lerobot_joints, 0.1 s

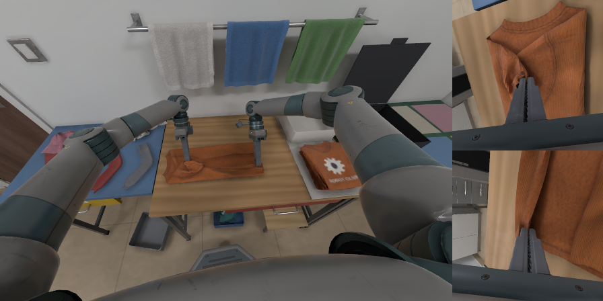R joints 79 28 -113 67 118 -93 -53, 529 -238 30, -66 2 -75, 75 -4 -66, 2. L joints 69 14 -82 60 90 -102 -46, 605 99 46, -47 3 -88, 88 -4 -47, 2. Torso joints 747. Base. Camera 131 -13 685, 60 -10 -79, -17 -99 0
{"right_j1.pos": 78.9, "right_j2.pos": 27.7, "right_j3.pos": -113.1, "right_j4.pos": 67.2, "right_j5.pos": 118.5, "right_j6.pos": -92.6, "right_j7.pos": -53.0, "right_grip.pos": 2, "left_j1.pos": 68.9, "left_j2.pos": 13.9, "left_j3.pos": -81.8, "left_j4.pos": 60.2, "left_j5.pos": 89.5, "left_j6.pos": -102.5, "left_j7.pos": -45.7, "left_grip.pos": 2, "t1.pos": 747.0, "forward.pos": 0.0, "left.pos": 0.0, "turn_left.pos": 0.0}

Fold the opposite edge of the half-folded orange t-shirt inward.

{"right_j1.pos": 78.6, "right_j2.pos": 26.9, "right_j3.pos": -113.0, "right_j4.pos": 65.1, "right_j5.pos": 118.8, "right_j6.pos": -93.5, "right_j7.pos": -54.2, "right_grip.pos": 0, "left_j1.pos": 69.0, "left_j2.pos": 13.4, "left_j3.pos": -81.9, "left_j4.pos": 58.8, "left_j5.pos": 89.3, "left_j6.pos": -102.4, "left_j7.pos": -46.6, "left_grip.pos": 0, "t1.pos": 747.0, "forward.pos": 0.0, "left.pos": 0.0, "turn_left.pos": 0.0}
